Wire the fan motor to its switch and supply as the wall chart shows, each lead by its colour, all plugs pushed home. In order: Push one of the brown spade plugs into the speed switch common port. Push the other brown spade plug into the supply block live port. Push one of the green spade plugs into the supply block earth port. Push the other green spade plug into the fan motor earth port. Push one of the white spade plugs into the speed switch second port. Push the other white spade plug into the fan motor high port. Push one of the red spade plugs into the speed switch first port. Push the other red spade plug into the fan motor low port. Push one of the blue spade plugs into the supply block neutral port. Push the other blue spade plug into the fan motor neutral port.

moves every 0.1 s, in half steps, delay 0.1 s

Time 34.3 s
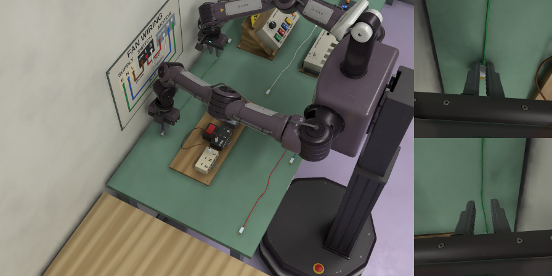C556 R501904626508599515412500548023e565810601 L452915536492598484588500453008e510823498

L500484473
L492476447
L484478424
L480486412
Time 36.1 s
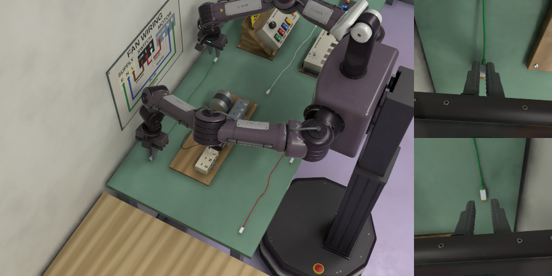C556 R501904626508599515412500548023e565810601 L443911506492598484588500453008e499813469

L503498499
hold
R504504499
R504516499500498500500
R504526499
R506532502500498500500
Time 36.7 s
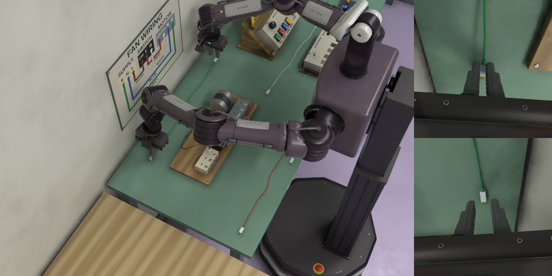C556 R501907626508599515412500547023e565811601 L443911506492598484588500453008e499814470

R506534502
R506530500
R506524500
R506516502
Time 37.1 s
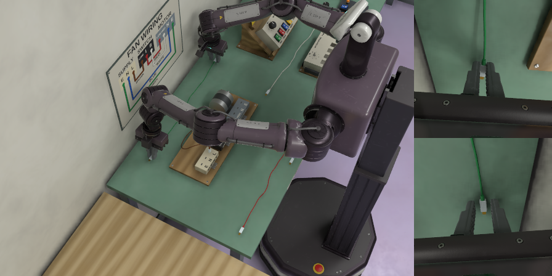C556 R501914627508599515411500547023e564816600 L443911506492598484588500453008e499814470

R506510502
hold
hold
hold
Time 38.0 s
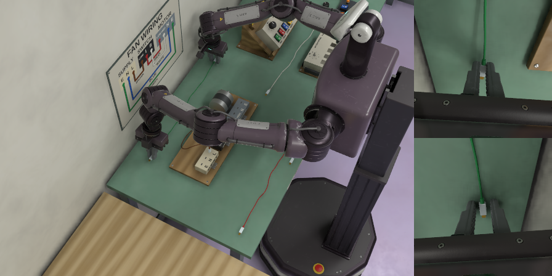C556 R501916627508599515411500546014e564817599 L443911506492598484588500453008e499814470

hold
hold
hold
R504488489 L508480502
R501470477500504500500 L509462505503498499500
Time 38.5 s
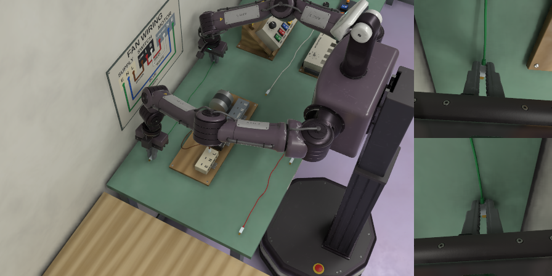C556 R502916627508599515411500546009e564817600 L443911506492598484588500453008e499814470

R504448474498522508500 L511454506517484493500
R509438471493540517500 L513454504531466487500
R510438474495550523500 L511458506540458485500
R509446480499554529500 L509466505543456489500
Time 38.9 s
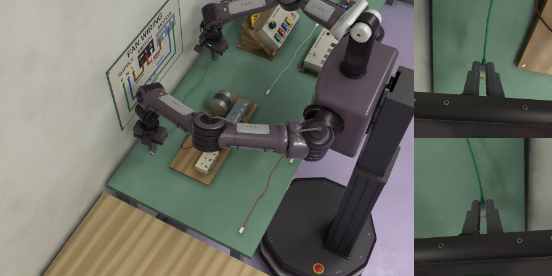C556 R501905621502599511423494563009e569810606 L445901508499600500595501468008e499810462

R506454481502552534500 L507472504545454491500
R502458480505550537500 L507472504545454495500
R501460477508548540500 L507474504546456500500
R499462477509546545500 L507474504547456504500
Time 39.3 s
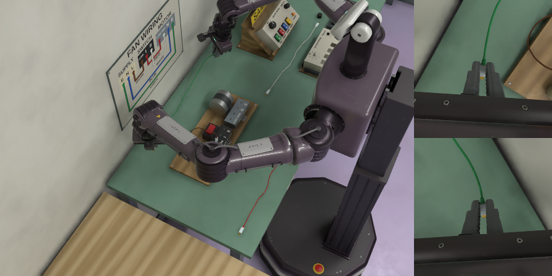C556 R502894617481597518457476587009e583805619 L446895509499594534600500503008e501813440

R497466476510542549500e530496518 L507474504546454508500
R494468473513538550500e516502509 L506474506544454514500
R492470472515534553500e501508503 L506474506543454518500
R491472470514530555500 L506474508542454520500
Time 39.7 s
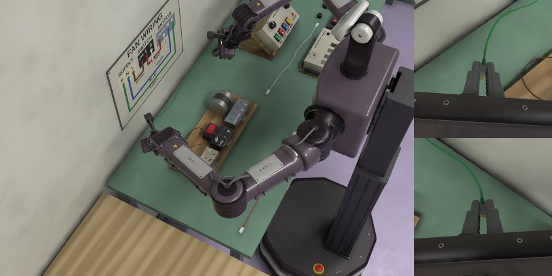C556 R501887611455582536498459591009e591805624 L447889510475577559593501538008e512819416

R488474465513526559500 L508476509541456523500
R485476462512522561500 L508474509537456529500
R482476459508516561500 L510472509533458529500
R480478452500510561500 L509472511528462530500
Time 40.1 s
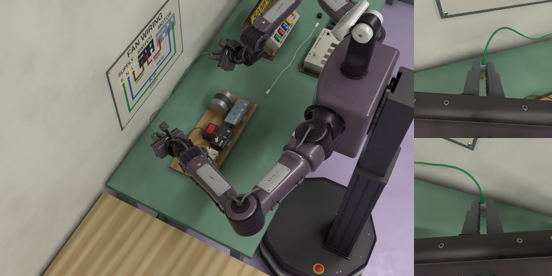C556 R497881602433552553534458584009e587809622 L448884512442551564574501567008e522822404

R479480447490504560500 L509474511524466529500
R479482447483498555500 L510476509521468527500
R482480452477496545500 L510478509514474521500
R484482457477494533500 L508480509509482518500
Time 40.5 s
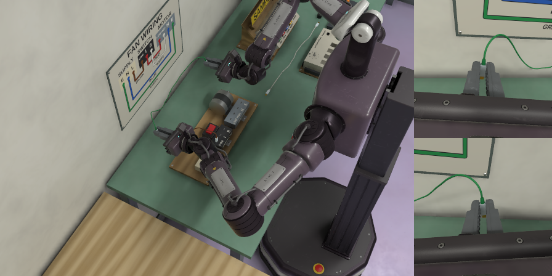C556 R492878591418524551549485586009e580809616 L450879513419526553554500584008e521827406

R490486465485496520500 L508482509505488512500
R495488477493498510500 L508484507502494507500
L506490506501498503500
R503496497
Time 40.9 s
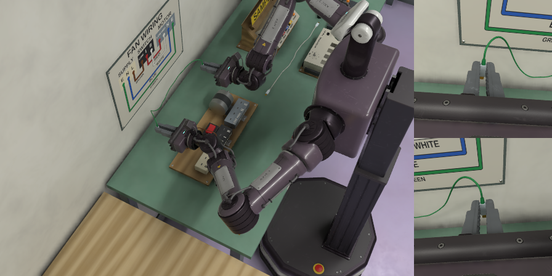C556 R489875584414518547548500588009e575805611 L451875514414519547548500588008e518832410

hold
hold
hold
L504496501
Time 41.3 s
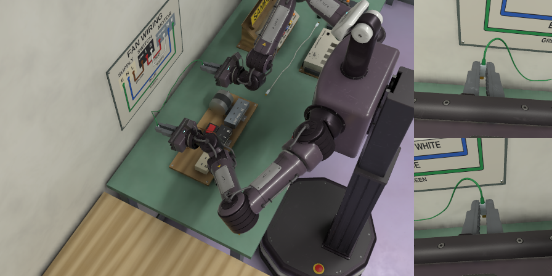C556 R489875584414518547548500588009e575805611 L451875515414519547547500588008e518832411

R501500503
hold
hold
hold
B496500500
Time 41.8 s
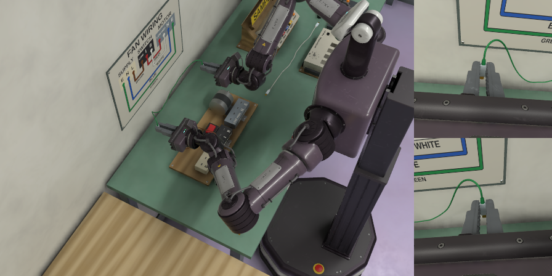C556 R489875584414518547548500588009e575805611 L451875515414519547547500588008e518832411

B486500500
B471500500
B457500500
B448501500
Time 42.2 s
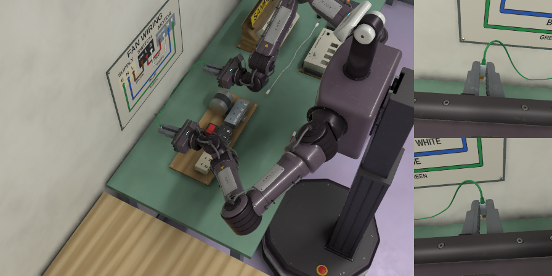C556 R493876582414518547548500588009e580805609 L455876512414519547548500588008e524832407

B444501500
B445500499
B451500499
B461500500
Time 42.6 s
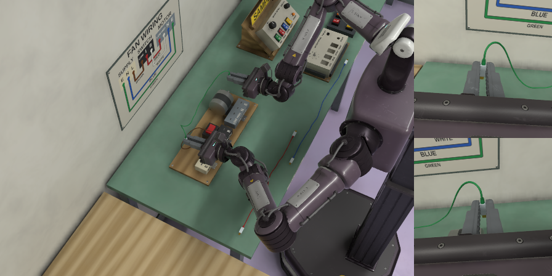C556 R517874569414517547548500588009e601805597 L478875500414518547548500588008e545832396

B475500500
R497502503 B490500500
hold
hold
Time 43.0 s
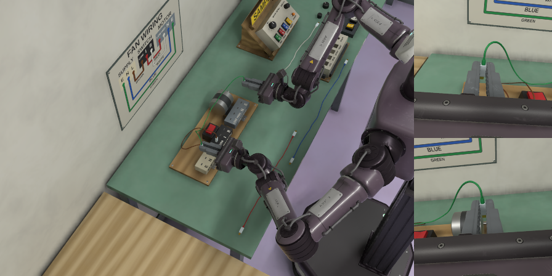C556 R528874564414517547548500588009e612805591 L489874494414518547548500588008e555832391

hold
hold
hold
hold
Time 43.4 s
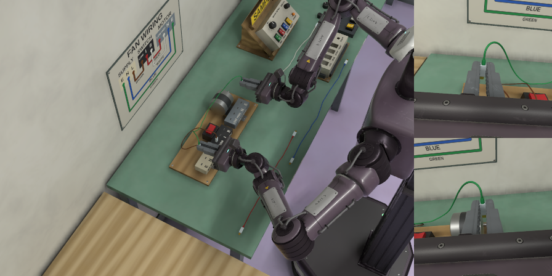C556 R526875565414518547548500588009e612805591 L488875495414519547548500588008e555832391

hold
hold
hold
hold
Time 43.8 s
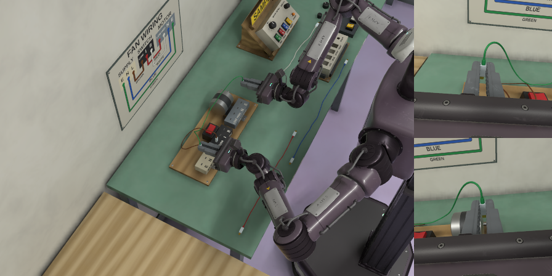C556 R526875564414518547548500588009e612805591 L488875495414519547548500588008e555832390

R510510495 L510510495
R513530492 L515530492
R503554497 L507554498
R495572503 L495572503
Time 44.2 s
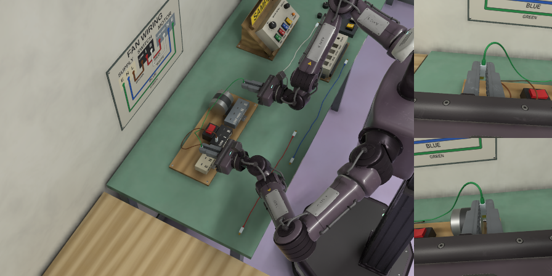C556 R528878563414518547548500588009e610806590 L490878494414519547548500588008e555833391

R494574505 L494574505
R499562504 L499562504
R504542501500500500500 L501540503
R504524499 L504524501
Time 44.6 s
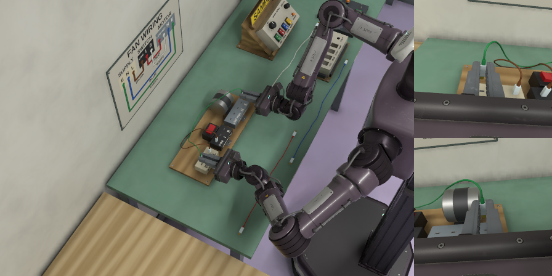C556 R526894564414518547548500588009e603812582 L488894494414519547548500588008e553841397

R504512501 L504512499
hold
hold
hold
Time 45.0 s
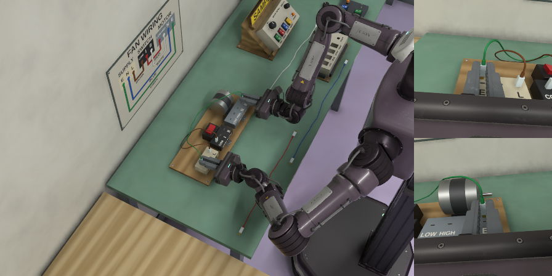C556 R526898564414518547548500588009e601814580 L488898494414519547548500588008e553843398

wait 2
L503502503501500503500
L503508505
L505508504501500503500
L503506503
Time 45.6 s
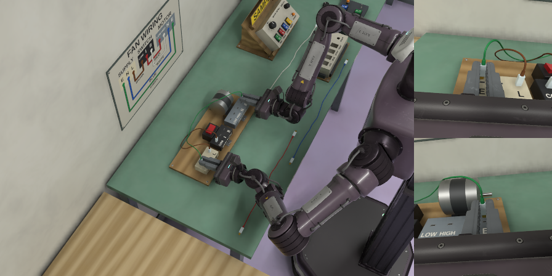C556 R526897564414518547548500588009e601814580 L488899495413518547548500588008e553844399

L502510501500500500500
L504514499499500497500
L505522497495500496500
L505536497491500495500
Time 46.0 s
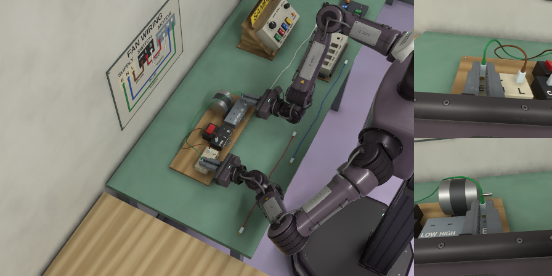C556 R526897564414517547548500588009e601814580 L488900495413517547548500588008e553845400

R500500500 L508546496490502493500e495504509
L508552494488502490500
L508552494
hold
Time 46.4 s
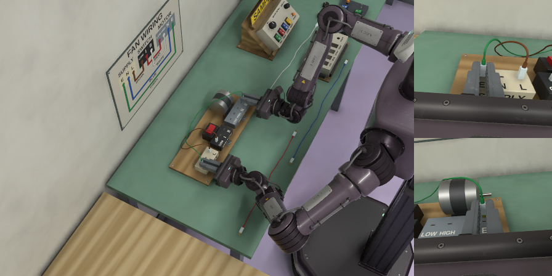C556 R527897564414517547548500588009e601814580 L488902495413516547548501588008e552846402

hold
L506530495492500491500
L504514499498500493500
L503504499499500496500
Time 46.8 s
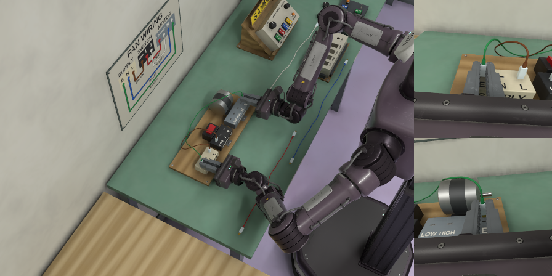C556 R527897564414517547548500588009e601814580 L488902495413516547548501588008e552846402

L502496501501500498500
L502494501
hold
hold
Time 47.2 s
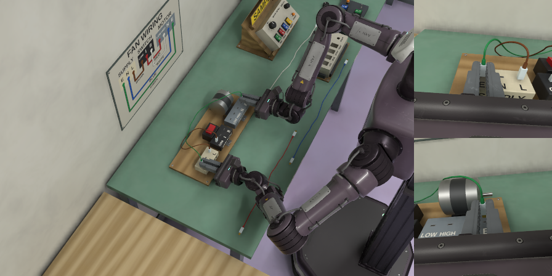C556 R526898564414518547548500588009e601814580 L488902495413517547548500588008e553846401

hold
L502492501501500503514
hold
hold
hold
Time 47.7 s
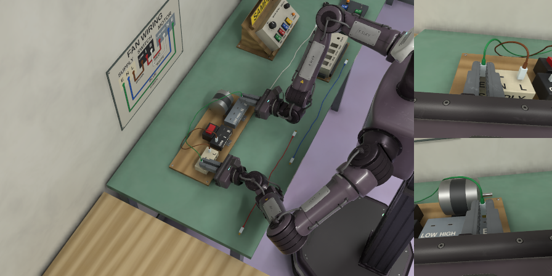C556 R526897564414518547548500588009e602814580 L488902495413517547548500588008e553846401

hold
hold
hold
hold
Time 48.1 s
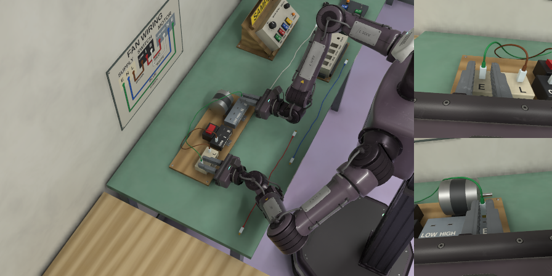C556 R526897564414518547548500588009e601814580 L488901495413516547548500588022e553846401

L504500501
hold
hold
R504504501501500503500
R503510503
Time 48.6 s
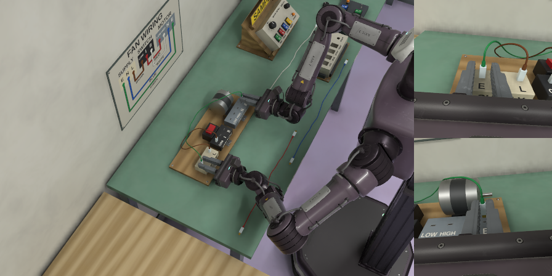C556 R526897564414517547548500588009e601814580 L488901495413516547548500588022e553846401

R504510501
R504508501
R504510501
R502512501
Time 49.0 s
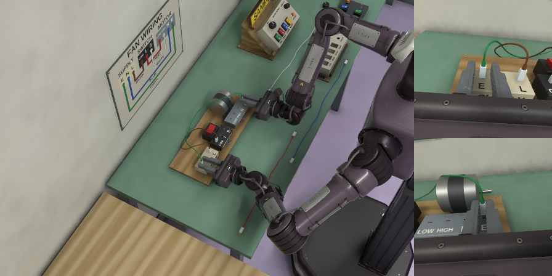C556 R526900564413516547548500588009e601815578 L488901495413516547548500588022e553846401

R504520499499498496500
R506530500497498491500
R506540500495498488500
R508548501494498486500
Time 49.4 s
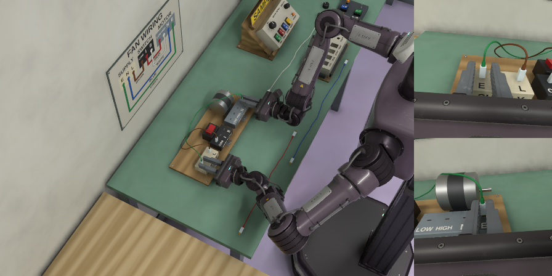C556 R526901564413516547548500588009e600816577 L489901495413516547548500588022e553846401

hold
hold
R508538501496498486500
hold
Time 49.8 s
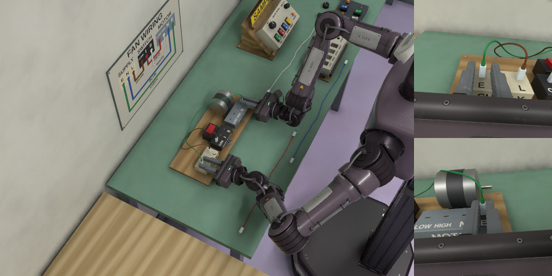C556 R526902564413516547547500588009e599816576 L489901495413516547548500588022e553846401

hold
R506524500497500491500
R506512500497500495500
R504502501499500497500
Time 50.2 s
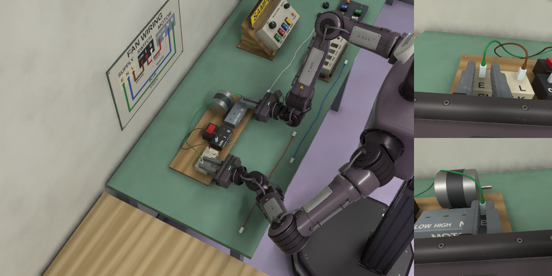C556 R526902564413515547547500588009e599817576 L488902495413516547548500588022e553846401

R504498501498502499500
R502496501
hold
hold
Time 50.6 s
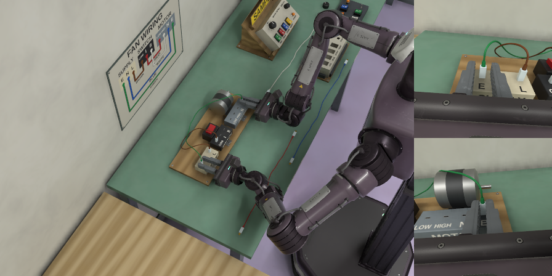C556 R526902564414516547548500588009e600817577 L488901495413516547548500588022e553846401

hold
R502496501501500503514
hold
hold
hold
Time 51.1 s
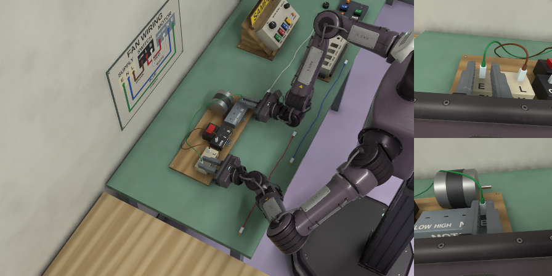C556 R526902564413516548548500588009e600817577 L488901495413516547548500588022e553846401

hold
R504500499
hold
hold
hold
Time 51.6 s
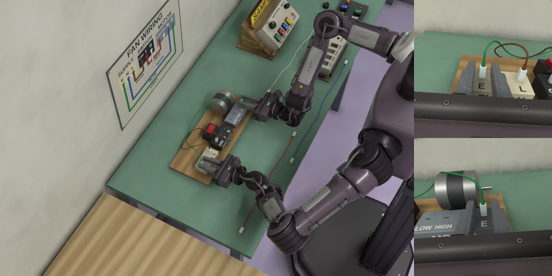C556 R526902564413515548548500588023e600817577 L488901495413516547548500588022e553846401

R519496491 L519496491
R537490482496500499500 L538488485498502499500
R545472478484500497500 L552468495492508499500
R541454482468500494500 L555448511484518497500
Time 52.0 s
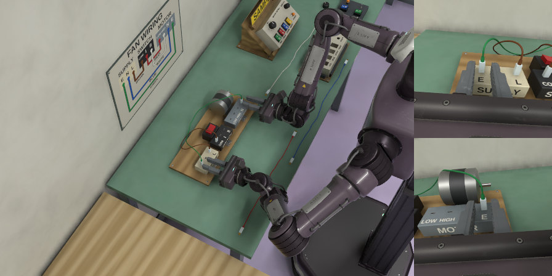C556 R531900562414518547548502588023e601817579 L493900493414517548549501587022e554845399

R526446496453502489500 L544440533474526496500
R511446512443502486500 L532440546468532496500
R504454526438504483500 L530454537466536495500
R506462533437508480500 L534472517462536494500
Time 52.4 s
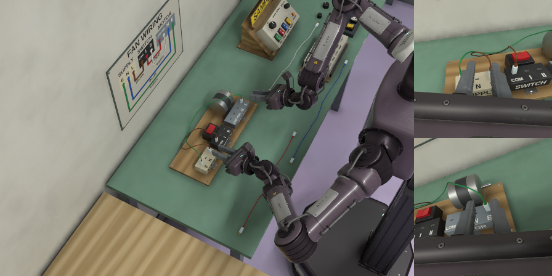C556 R536889562417541537551529581023e615808595 L502887500426531560566516573022e556834390

R511470537440512479500e591506552 L539486504459536496500
R514474536443518476500e559492527 L540494492458538495500
R519476533446526470500 L540500481456538494500
R526480531450532467500 L538502472454536494500
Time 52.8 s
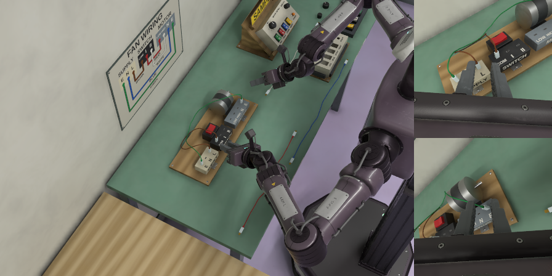C556 R538882570430568521566551554023e636808607 L510884500445553565584532544022e561823383

R535480530455538469500 L537502461452534493500
R543480530462544469500 L539500449448534492500
R549480537467548471500 L537500436445532493500
R554480540468550475500e512486502 L532500426445530493500
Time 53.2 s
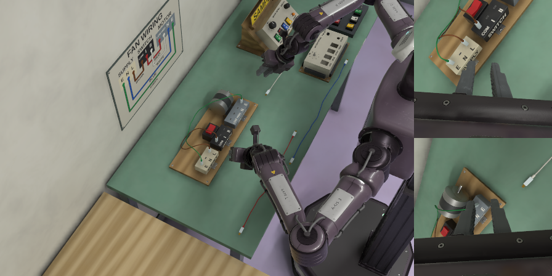C556 R546878577454588513588545514023e639806608 L518885491464577552592538507022e562819382

R557482539469550478500e520486504 L528502417446528491500
R552492533469548480500e520480502 L524502411446526491500
R536532520467544483500e511502504 L521504414452520493500e476486522
R516570509464536487500e502534507 L516508423458516495500e481486519
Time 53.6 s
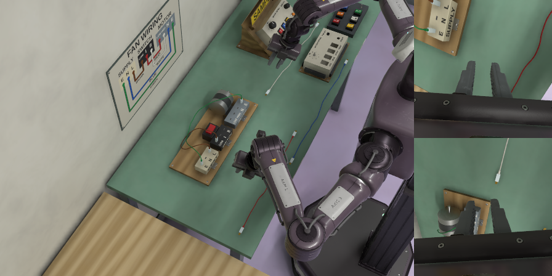C556 R557876585472596504591528470023e644802609 L524885472476594524592530475022e559817384

R508590513460528487500e498546506 L512508437466512495500e484484518
R504590522459520489500e497548503 L510510449472508495500e486472519
R502578521467512492500e489550501 L509512451474506496500e489456515
R499564510475506494500 L509516446474508496500e491450516
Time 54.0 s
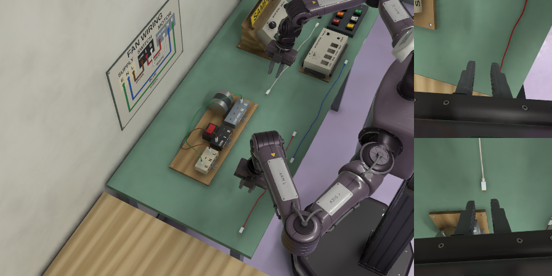C556 R558893587480596483585509448023e644811610 L526887459480598504590520462022e557812386

R497544497486502498500 L506530435468508496500e481460526
R497526491 L503546423461506496500e471468539
R499512491 L497556436466506495500e467476546
L492554458476504497500
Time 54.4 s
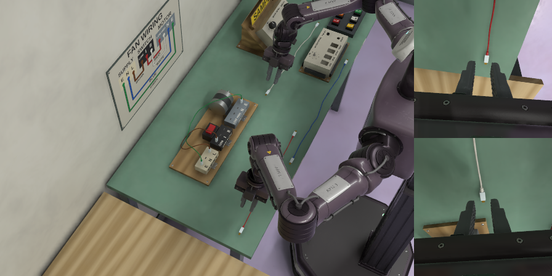C556 R557904588482594472584500445023e642817610 L527894445483597481588507454022e554804391

R500498500500500500500 L497544476486502498500
L501530490
L503514497
L502504501
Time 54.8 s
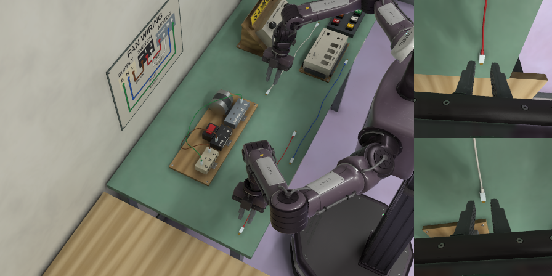C556 R557905588482594472584500445023e642817610 L526904439484594470587499452022e549804397

hold
hold
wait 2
L501498498
R501498498
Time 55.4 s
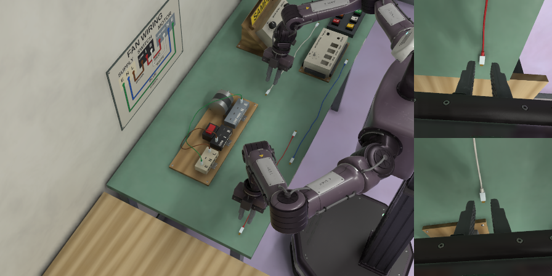C556 R557905588482594472584500445023e642817610 L525905439484594470587499451022e549804397

hold
R503498499
hold
L502498501
R501504498
R499516496
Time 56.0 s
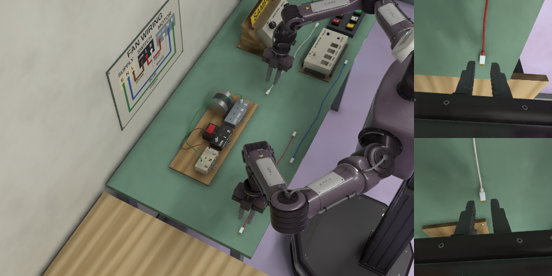C556 R557904588482594472584500445023e642817610 L525905439484594470587499451022e549804397

R498526493
R497530491499498502500
R495530490
R497528491
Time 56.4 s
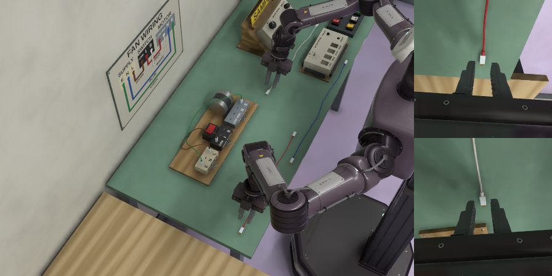C556 R556909587482594472584500445023e640820609 L525905439484594470587499452022e549804397

R499524491
R500516494
R499508497
hold
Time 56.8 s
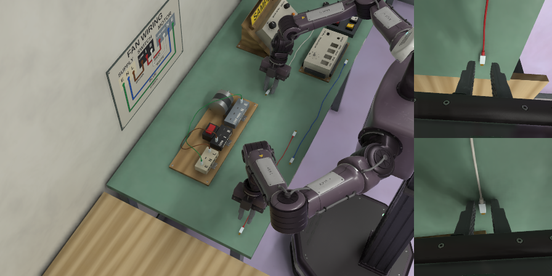C556 R555915585481594471584500446023e638822608 L525905439484594470587499451022e549804397

R501502498
hold
hold
R501502498500500500477
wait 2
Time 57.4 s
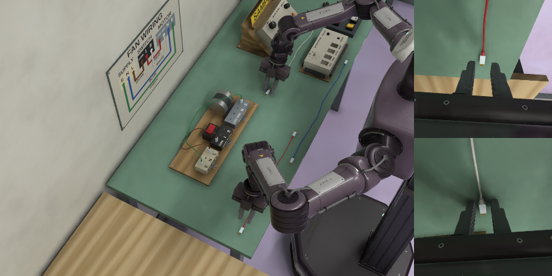C556 R555915585482594471584500446022e638823608 L525905439484594470587499451022e549804397

hold
hold
hold
hold
hold
